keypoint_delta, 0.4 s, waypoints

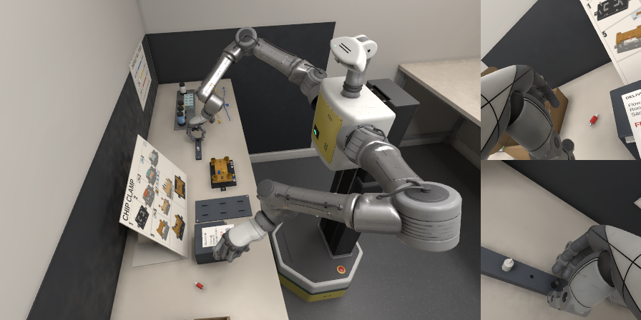R -247 861 1121, 0 100 0, -100 0 7, 27, tips 15 29 134, 26 72 135, 7 72 135, -11 43 72. L -51 748 396, -30 94 -16, 83 34 45, 34, tips 14 -16 125, 16 -86 127, 7 -47 80, -11 -43 71. Base. Camera 891, -2 67 74, 100 2 0

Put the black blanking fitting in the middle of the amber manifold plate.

R500500500487500501513500500t500506500i500492500m500491500r500500500 L500500500504501503496499498t500501500i500500500m500500500r500500500
